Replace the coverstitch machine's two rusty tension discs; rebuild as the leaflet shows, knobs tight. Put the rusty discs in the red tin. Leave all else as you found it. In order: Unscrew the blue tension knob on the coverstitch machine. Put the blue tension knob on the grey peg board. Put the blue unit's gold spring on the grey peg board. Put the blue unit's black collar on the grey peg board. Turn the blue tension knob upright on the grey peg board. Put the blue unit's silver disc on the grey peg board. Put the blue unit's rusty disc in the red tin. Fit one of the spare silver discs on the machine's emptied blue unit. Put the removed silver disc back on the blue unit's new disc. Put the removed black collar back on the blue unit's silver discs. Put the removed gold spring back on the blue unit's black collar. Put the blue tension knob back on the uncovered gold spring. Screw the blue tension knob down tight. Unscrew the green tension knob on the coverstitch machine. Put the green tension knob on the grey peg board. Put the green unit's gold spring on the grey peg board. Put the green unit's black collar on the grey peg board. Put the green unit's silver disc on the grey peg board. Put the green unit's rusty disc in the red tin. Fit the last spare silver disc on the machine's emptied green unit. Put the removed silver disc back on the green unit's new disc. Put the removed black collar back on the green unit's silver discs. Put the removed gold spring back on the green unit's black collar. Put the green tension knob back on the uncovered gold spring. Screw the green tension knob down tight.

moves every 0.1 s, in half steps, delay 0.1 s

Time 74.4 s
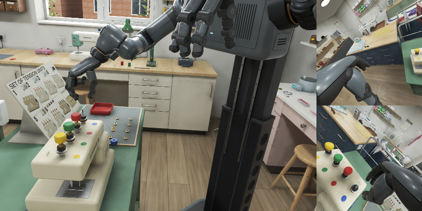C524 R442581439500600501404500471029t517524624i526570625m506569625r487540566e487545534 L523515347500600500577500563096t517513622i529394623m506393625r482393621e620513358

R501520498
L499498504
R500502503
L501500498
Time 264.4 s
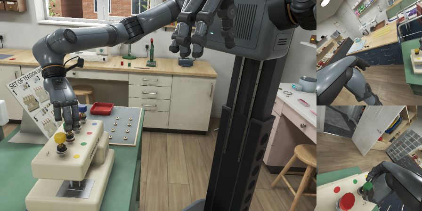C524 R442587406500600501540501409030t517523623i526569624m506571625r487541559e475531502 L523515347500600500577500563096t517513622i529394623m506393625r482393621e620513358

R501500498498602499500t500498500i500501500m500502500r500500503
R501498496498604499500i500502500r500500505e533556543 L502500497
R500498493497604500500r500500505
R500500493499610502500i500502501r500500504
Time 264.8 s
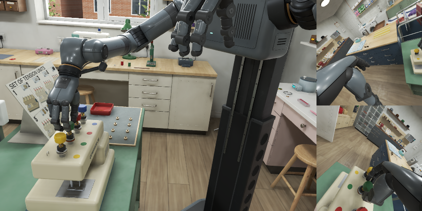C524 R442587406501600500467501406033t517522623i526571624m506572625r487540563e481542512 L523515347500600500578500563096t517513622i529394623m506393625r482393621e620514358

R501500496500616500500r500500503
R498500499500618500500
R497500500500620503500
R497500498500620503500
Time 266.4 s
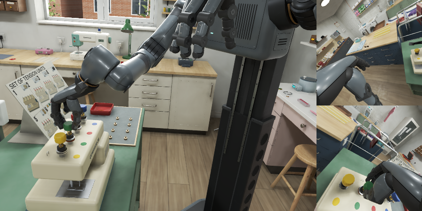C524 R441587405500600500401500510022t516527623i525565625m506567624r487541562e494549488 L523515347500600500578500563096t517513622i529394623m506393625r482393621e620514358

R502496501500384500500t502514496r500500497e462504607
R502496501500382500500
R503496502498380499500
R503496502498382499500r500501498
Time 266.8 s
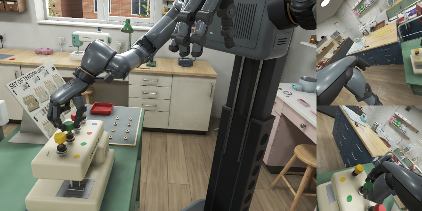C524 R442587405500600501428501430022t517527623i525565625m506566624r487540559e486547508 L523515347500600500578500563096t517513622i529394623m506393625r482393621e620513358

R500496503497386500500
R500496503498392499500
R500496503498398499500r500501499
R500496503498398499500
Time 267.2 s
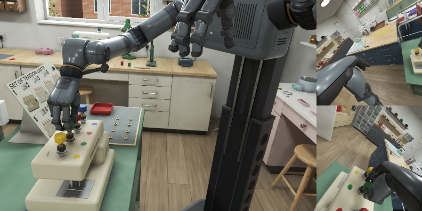C524 R442588406499600501502501400022t517527623i525565625m506566624r487542558e477536510 L523515347500600500577500563096t517513622i529394623m506393625r482393621e620513358

R500496503500400497500t501509498i500494498m500495498
R499496504500408497500t500502500i500499500m500499500
R500496503500424500500t500499500i500501500m500501500r500499501 L499498502
R502496504500456500500t500499500i500501500m500502500
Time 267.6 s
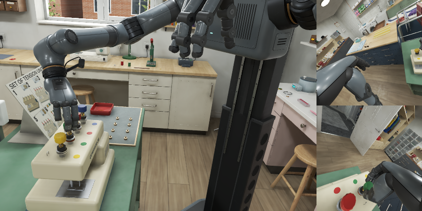C524 R442587406500600499563500422024t517526623i525566625m506567625r487542557e475527494 L523515347500600500577500563096t517513622i529394623m506393625r482393621e620513358

R502496501500496500500t500498500i500502500m500502500
R498498499500542500500t500498500i500503500m500503500
R498500499500578500500t500495500i501507500m500504500r500500502
R500500500500594500500r500499505e513552587
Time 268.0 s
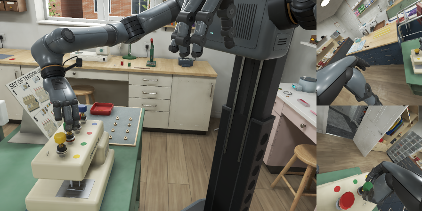C524 R442587406500600501535500406033t517522623i526571625m506571625r487541559e475530501 L523515347500600500577500563096t517513622i529394623m506393625r482393621e619513358

R502498497500602500500t500498500i500504499r500499506e525558569 L503500500
R502498494498604499500r500499505 L504500498
R502498494497604500500r500500504
R501500496499606502500
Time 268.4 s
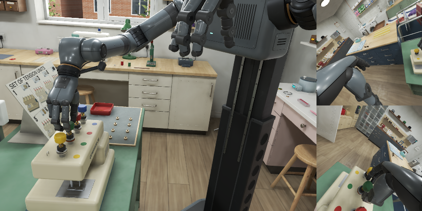C524 R442587406501600501470501405035t517521623i526573624m506572625r487540565e481541512 L523515347500600500578500563096t517513622i529394623m506393625r482393621e620514358

R500500497499614502500
R500500497499618502500
R498500499499620502500i500499500
R497500498502620501500
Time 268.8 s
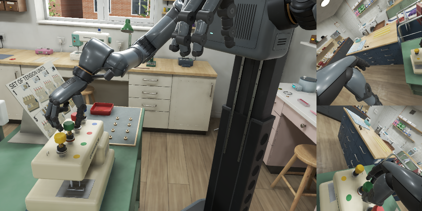C524 R441587405502600499408501460035t517521623i526573624m506572625r487540566e490550501 L523515348500600500577500563096t517513622i529394623m506393625r482393621e620513358

R500500497502618501500i500501500m500499500e536490393
R501500498502610501500t500505500i500496500m500495500e525472398
R499500502503598502500
R499498502503566502500m500495500
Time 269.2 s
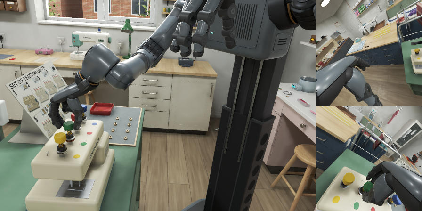C524 R441587405501600499408501538029t517524623i526570624m506569625r487540566e497546480 L523515347500600500577500563096t517513622i529394623m506393625r482393621e620513358

R500498503502530501500t500499500i500496500m500495500 L498500503
Ri500496500m500499500
Ri500496500
Ri500496500
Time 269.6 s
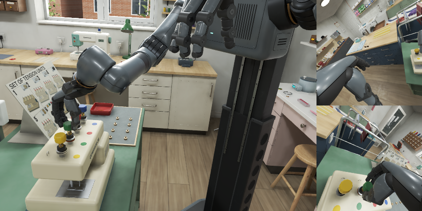C524 R441587405501600500413501550027t517523623i525566624m506566625r487540566e498544476 L523515348500600500577500563096t517513622i529394623m506393625r482393621e620513358

R501500498500476500500t500502500i500501500m500498499
R502500494499442502500t501507499i500498499m500496499r500500499 L504500498
R502500497499412502500t501508499m500495499r500500497e471530590 L503498500
R503498500500392500500m500496499
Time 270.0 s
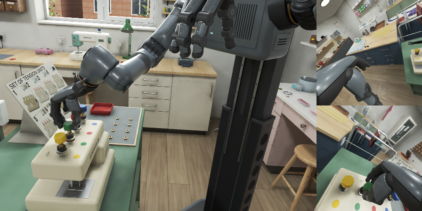C524 R441587405500600500401500514024t517525623i525565624m506566625r487540565e495548487 L523515347500600500578500563096t517513622i529394623m506393625r482393621e620513358

R503498502500384500500t500507498i500498499m500495498r500500497
R503498502500382500500t500508498i500497499m500494498r500500497e460492599
R504498501500380500500t499510497i500496499
R503496502498380499500t499511497i500495499m500493497r500500497
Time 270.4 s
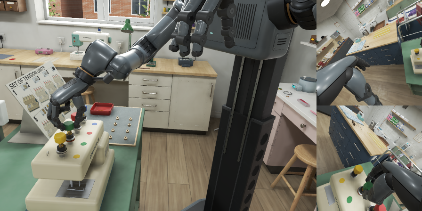C524 R442587405500600501426501433023t518526623i525565624m506566625r487540561e486547507 L523515347500600500578500563096t517513622i529394623m506393625r482393621e620513358

R502496504497386498500t500512497i500494499m500492497
R500496503498392499500t500512497m500491496r500501497
R500496503498398499500
R500496503498398499500r500501498
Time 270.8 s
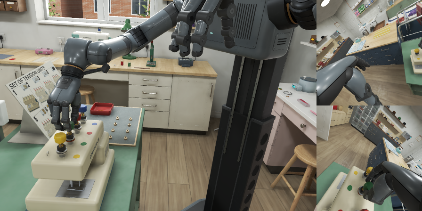C524 R442587406499600501498501400022t517527623i525564624m506566624r487541558e477536511 L523515347500600500577500563096t517513622i529394623m506393625r482393621e620513358

R500496503500400497500t500509498i500496499m500493498
R499496504501406498500t500503500i500499500m500498500r500500501 L499500502
R499496504501418498500t500499500i500501500m500501500
R500496503498450499500t500499500i500501500m500501500
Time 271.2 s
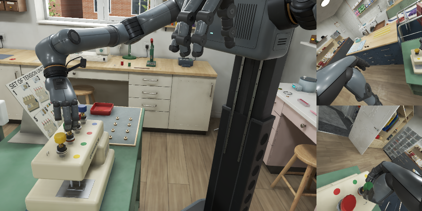C524 R442587406500600500561500421024t517526623i525565624m506567625r487541558e475527495 L523515347500600500577500563096t517513622i529394623m506393625r482393621e620513358

R502498501498488499500t500498500i500502500m500502500
R500498500500534500500t500498500i500503500m500502500
R497498500502570501500t500497500i500504500m500503500
R500500500500590500500m500503500e509548585
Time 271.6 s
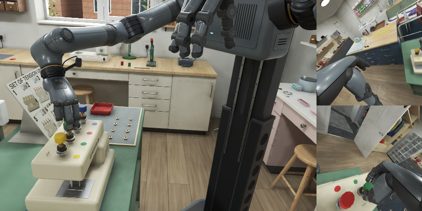C524 R442587406500600500546500411029t517523623i525568624m506569625r487541559e475530500 L523515347500600500577500563096t517513622i529394623m506393625r482393621e620513358

R502500497498600499500t500499500i500503500m500503500r500499503e524558570 L502500501
R501500496498604499500i500502500r500499504
R502498494497604500500i500502500r500499505 L502500497
R502500494499608502500r500500504
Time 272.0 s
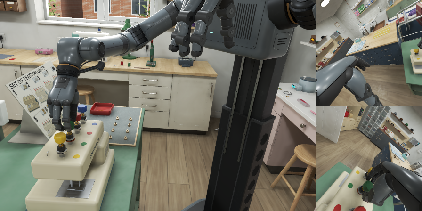C524 R442587406501600501474501403033t517522623i526571624m506572625r487540563e480541512 L523515348500600500578500563096t517513622i529394623m506393625r482393621e620513358

R501500496500614500500t500499500i500501500r500500504
R497500498500618500500
R497500498499618502500
R498500499500620503500
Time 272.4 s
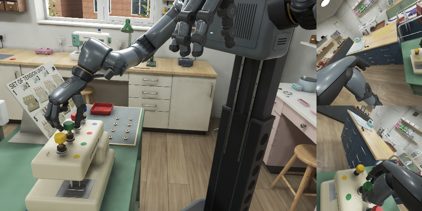C524 R441587405502600499410501456034t517521623i526572624m506572625r487540566e490550502 L523515347500600500577500563096t517513622i529394623m506393625r482393621e620513358

R498500499502620501500
R501500498502614501500t500504500i500496500m500494499e527476395
R500500500503600502500
R499498502503572502500t500504500i500496500
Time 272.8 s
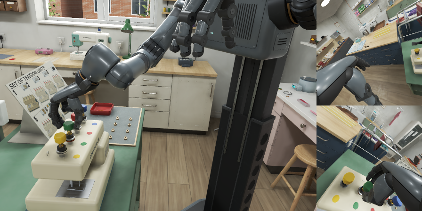C524 R441587405501600499406501535029t517523623i526569624m506568624r487540566e496547482 L523515347500600500577500563096t517513622i529394623m506393625r482393621e620513358

R502498501502536501500t500500501i500496500m500496500
R500498503t500498500i500496500m500501500 L499498504
Ri500496500 L499498504
Rt500501500i500501500m500499500
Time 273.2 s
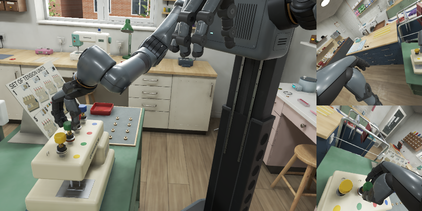C524 R441587405500600500413500549027t517523623i525566625m506567624r487540566e498544477 L523515348500600500577500563096t517513622i529394623m506393625r482393621e620513358

R500500500500484500500t500506500i500499500m500497500
R501500496500450500500t501509499i500498499m500496499r500500497 L501500498
R501500498500418500500e472528583
R500498500500396500500t501508498i500496499m500495498r500500497 L500500503
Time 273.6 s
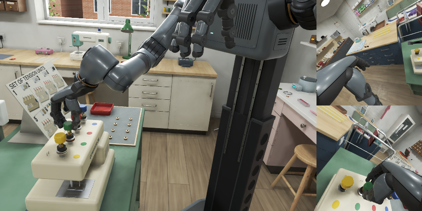C524 R441587405500600500402500518023t517526624i525565624m506566624r487540564e495548486 L523515347500600500578500563096t517513622i529394623m506393625r482393621e620513358

R500498500500386500500t501510498m500494498r500500497
R503498500497380500500t500511497i500495499r500500497e461496602
R503498500497380500500t500513497i500495499m500494498r500500497
R503498500500382500500t500514497i500494499m500493498r500500497
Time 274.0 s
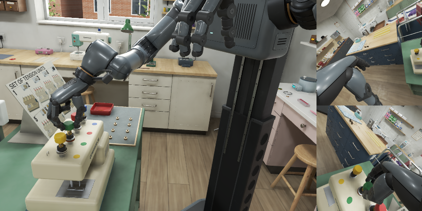C524 R442587405500600501430500429022t517526623i525565624m506565624r487540560e487548507 L523515348500600500578500563096t517513622i529394623m506393625r482393621e620513358

R502496501498384499500t500515496i499493498m500492497
R502496501498390499500r500501498
R500498503498394499500r500501498
R500498503498398499500t501515496
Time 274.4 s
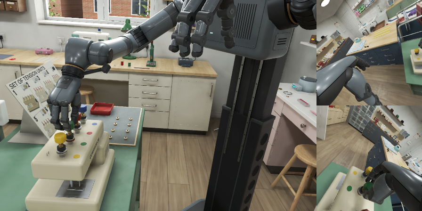C524 R442587406499600501494501400022t516527623i525564624m506566624r487541558e477537511 L523515347500600500577500563096t517513622i529394623m506393625r482393621e620513358

R500498503500398497500t501513497i500494499m500493498r500501499
R502496501500404497500t500505499i500498499m500497499
R502498501500412497500t500499500i500501500m500500499r500500501
R503498502500444500500t500499500m500501500r500499501 L499498502
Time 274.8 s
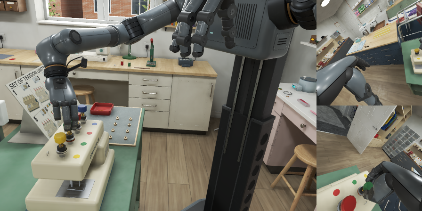C524 R442587406500600499564499424024t516525624i525565624m506566624r487542558e475528495 L523515347500600500577500563096t517513622i529394623m506393625r482393621e620513358

R503496502500480500500t500499500i500502500m500502500
R499496502500526500500t500499500i500503500m500503500
R497498500500564500500t500496500i501505500m500505500r500500501
R497500500500588500500i500505500r500499504e505546587
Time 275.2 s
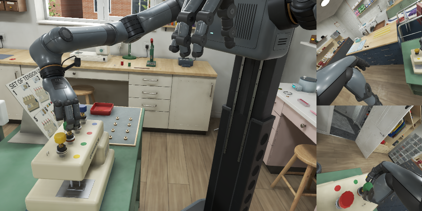C524 R442587406500600500549500413029t516523624i525568624m506569624r487541558e475529499 L523515347500600500577500563096t517513622i529394623m506393625r482393621e620513358

R501500498500600500500t500498500r500499506e521556575 L502500501
R501500496498604499500r500499506
R502498494497604500500i500501500r500500504
R502498494499604502500r500500503e540554509
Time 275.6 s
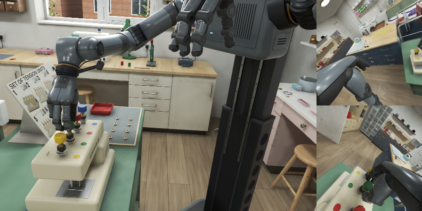C524 R442587406501600501478501403034t516521624i526572624m506572624r487540565e480540512 L523515348500600500578500563096t517513622i529394623m506393625r482393621e620513358

R501498496499612502500
R497500498499616502500
R497500498499620502500
R497500498499620502500
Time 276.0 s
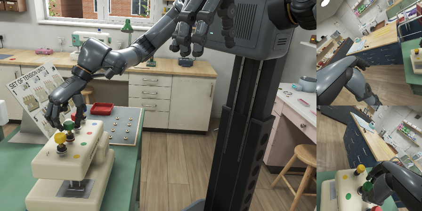C524 R441587405502600500412501452035t516521624i526572624m506572624r487540566e490550503 L523515348500600500577500563096t517513622i529394623m506393625r482393621e620513358

R500500497502620501500e538498397
R501500498502616501500t500504500i500497500m500496500e524476395
R500498500503602502500t500506500i500496500m500495500
R499498502503580502500
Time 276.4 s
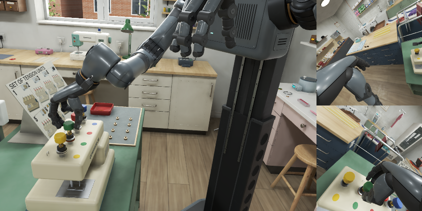C524 R441587405501600499405501532029t516524624i526570624m506569624r487540567e496547483 L523515347500600500577500563096t517513622i529394623m506393625r482393621e620513358

R500498503502544501500t500505500i500496500m500495500
R499498504t501499500i500496500m500495500 L498498503
Rm500501500
Rt501504499i500501500m500499499
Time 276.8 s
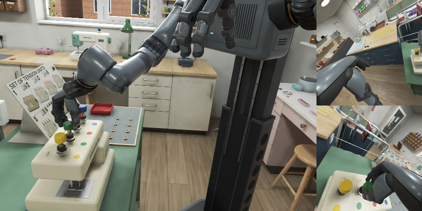C524 R441587405500600500413500549026t517524624i525566624m506566625r487540567e498544477 L523515347500600500577500563096t517513622i529394623m506393625r482393621e620513358

R500500500500490500500t501512498i500499500m500497499r500500499
R500500497500458500500t501517496i500496499m500493498r500500497
R498498499500424500500t501518495i499493498m500493497e472526578
R497498500499398502500m500492497r500500497
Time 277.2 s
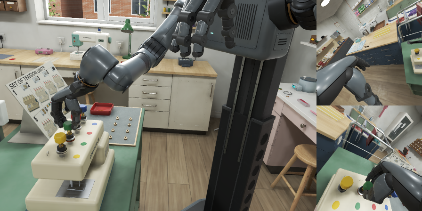C524 R441587405500600500403500523022t517527624i525566624m506566624r487540564e495548485 L523515347500600500577500563096t517513622i529394623m506393625r482393621e620513358

R498498499499384502500r500500497 L498500503
R501498498500380500500t502517496r500500497
R501498498500380500500r500500497e456480591
R503496500498380499500
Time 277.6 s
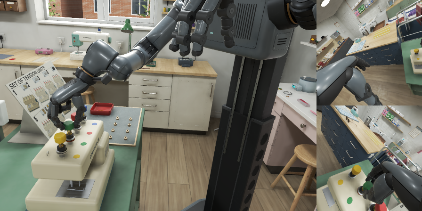C524 R442587405500600501426501432022t517527624i525566624m506565624r487540560e487548506 L523515348500600500578500563096t517513622i529394623m506393625r482393621e620514358

R502496501498380499500r500501497
R502496501497388500500
R502496501497394500500 L501500498
R502498501498396499500m500491497r500501499
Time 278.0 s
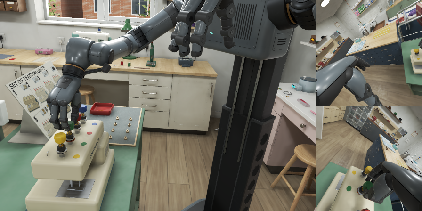C524 R442587406499600501489501401022t517528624i525567624m506566624r487541558e478537512 L523515348500600500578500563096t517513622i529394623m506393625r482393621e620514358

R502498501498396499500t501514496m500492497
R503498500498402499500t500507499i500497500m500496499
R504498501500410497500t500499500i500499500m500499500r500499500
R504496501500434497500i500501500m500501500
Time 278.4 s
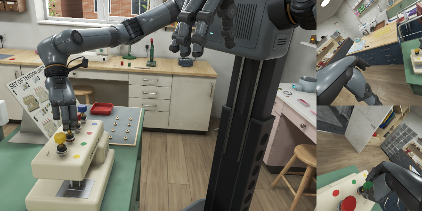C524 R442587406500600500557500418023t517526624i525567625m506566625r487542557e475528496 L523515347500600500577500563096t517513622i529394623m506393625r482393621e620514358

R503498502500470500500t500499500i500502500m500502500 L500498500
R500498503502516501500t500499500i500503500m500503500 L500498503
R499498502502558501500t500498500i500504500m500504500
R499500502500586500500t500496499i500504500m500505500r500500504
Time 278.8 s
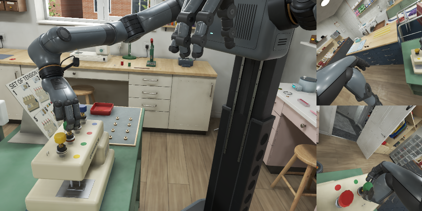C524 R442586406500600501552500415029t517524624i526569624m506569625r487541557e475529498 L523515347500600500577500563096t517513622i529394623m506393625r482393621e620513358

R500500500497598500500t500497499r500499506e519556584
R500500497497602500500m500502500
R500498493497604500500r500500505e534554538 L502500497
R502498494499606502500r500500504
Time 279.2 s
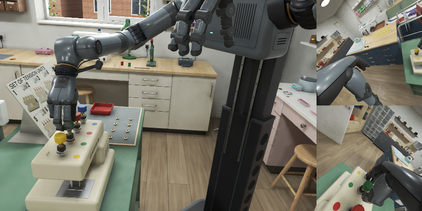C524 R442587406501600501481501402035t517521623i526572624m506573625r487540564e479539511 L523515348500600500578500563096t517513622i529394623m506393625r482393621e620513358

R502498494499610502500
R498498496499616502500
R497500498499620502500
R498500499500620500500
